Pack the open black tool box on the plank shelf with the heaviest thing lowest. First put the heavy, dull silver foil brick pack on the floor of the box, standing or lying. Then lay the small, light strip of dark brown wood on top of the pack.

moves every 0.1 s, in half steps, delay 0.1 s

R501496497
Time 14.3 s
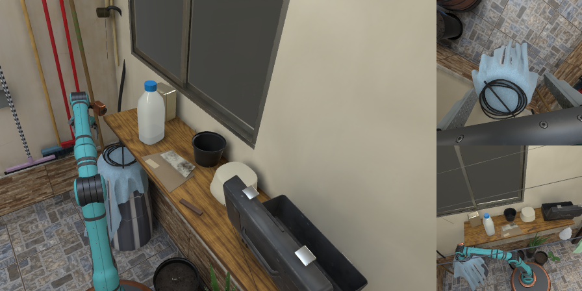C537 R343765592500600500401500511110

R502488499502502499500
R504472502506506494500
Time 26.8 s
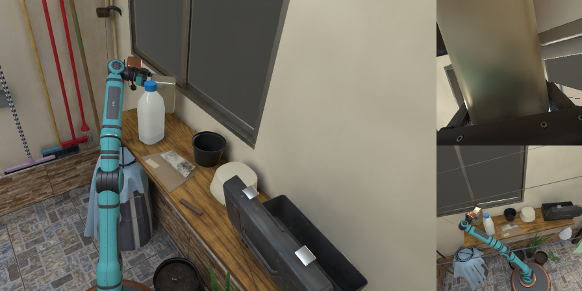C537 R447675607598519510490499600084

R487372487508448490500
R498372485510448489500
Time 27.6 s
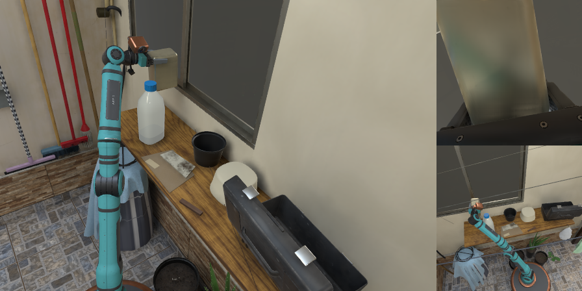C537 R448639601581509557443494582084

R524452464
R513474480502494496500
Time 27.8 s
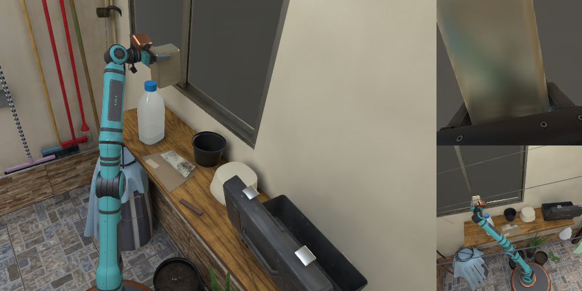C537 R451633597578506562439494579084

hold
hold
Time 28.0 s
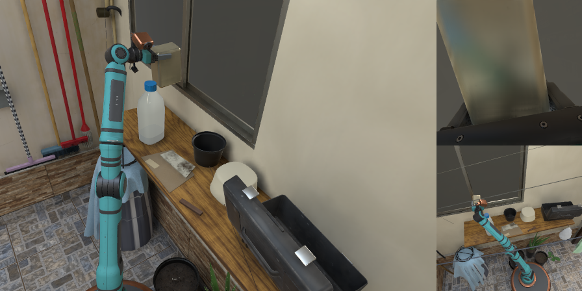C537 R452632596578506563437494578084

hold
hold
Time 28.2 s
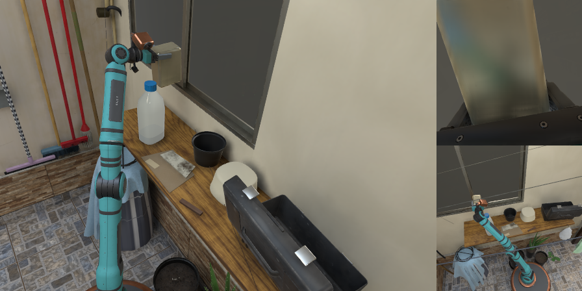C537 R452631595577506563437494578084

hold
R501496497502500496500
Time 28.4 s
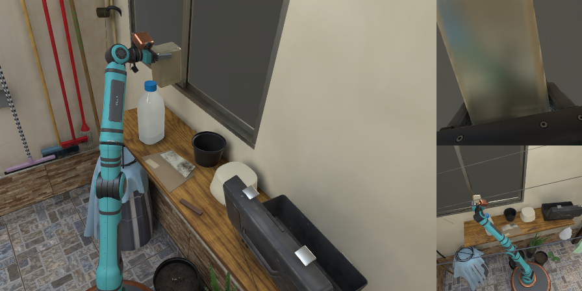C537 R452632595577506563437494578084

R507490489
R516480473
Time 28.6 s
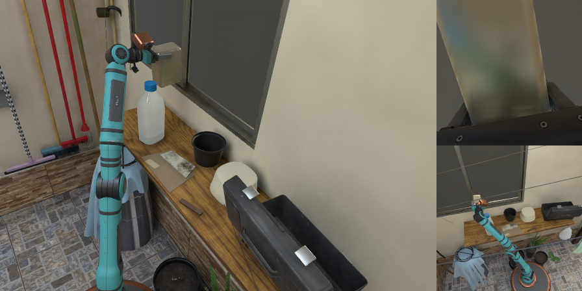C537 R452632596577505563437494578084

R535470450501500497500
R557464429498502497500
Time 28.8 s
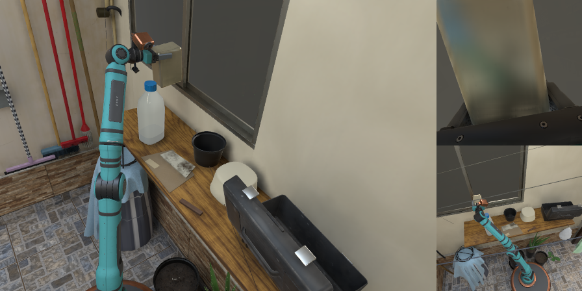C537 R453631594577505563437494577084

R576464406496506498500
R593470388494510501500
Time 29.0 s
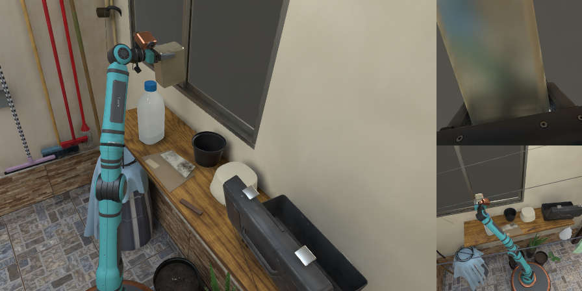C537 R458628589578505563437495578084

R601480378492516505500
R604490372491522508500
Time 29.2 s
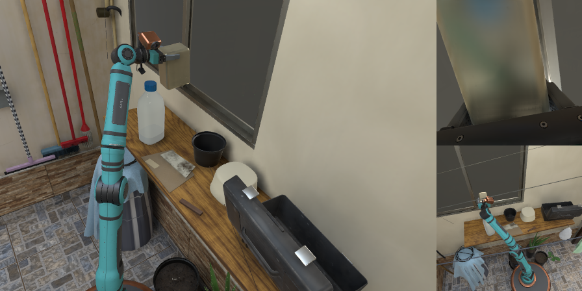C537 R465626581579507561440497580084

R603498370492528510500
R601502367494530509500
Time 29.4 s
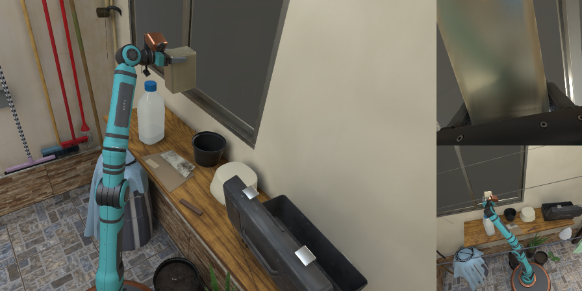C537 R473626571582511556444498583084

R599504363495532508500
R599506363495534508500
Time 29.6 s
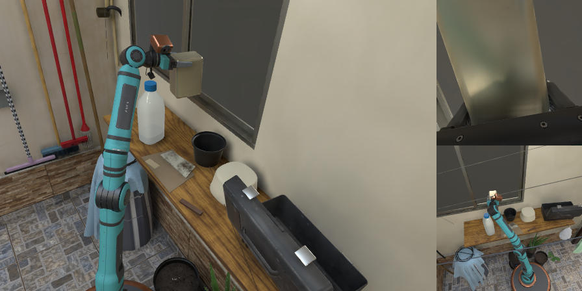C537 R481627561586514549451499587084

R598506361497536507500
R598508361499538506500
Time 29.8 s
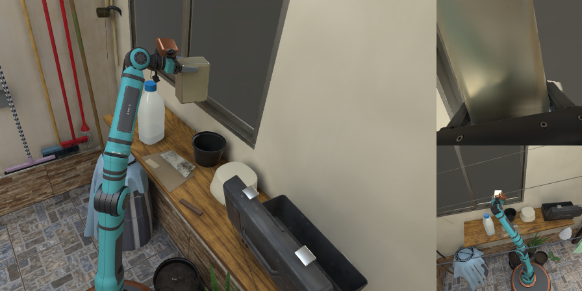C537 R489627551590517541459499591084

R595510361499540503500
R594510359501540502500
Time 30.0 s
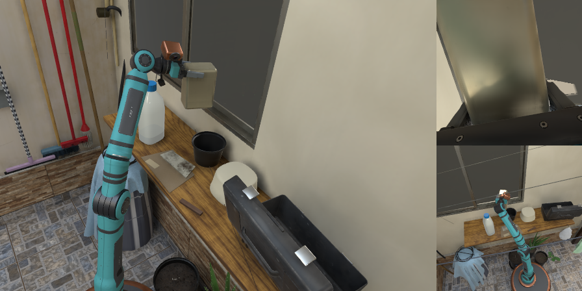C537 R497629541593518531468499595084

R593510357500540500500
R591512359503540501500
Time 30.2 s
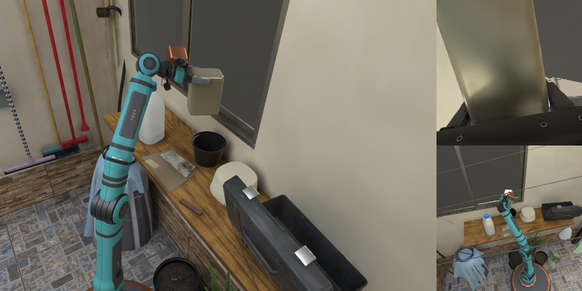C537 R504630530596519521478499598084

R591512359502540499500
R588514358502540499500
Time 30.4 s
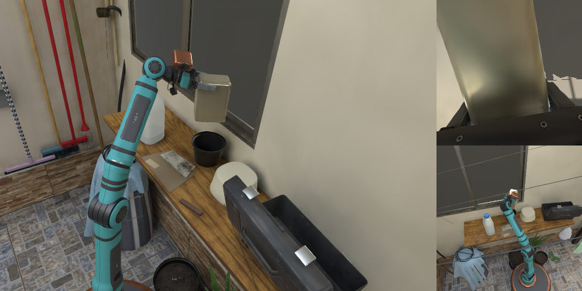C537 R511631520598519511489499599084

R588514358500540500500
R585516357500540500500
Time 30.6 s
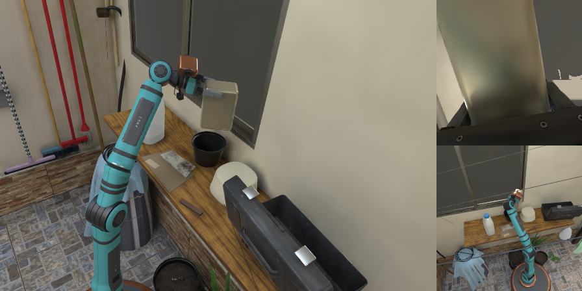C537 R519632509598519501499499600084

R585516357502542499500
R584518358502542499500
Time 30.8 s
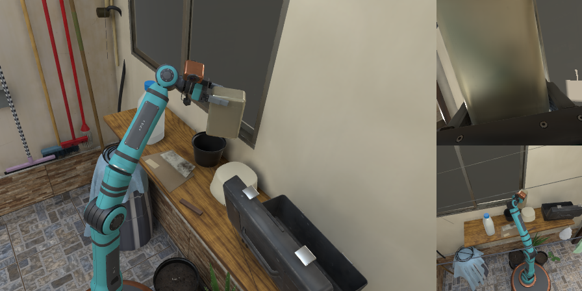C537 R526634498598519491509499600084

R584518358502542499500
R582520359502540499500
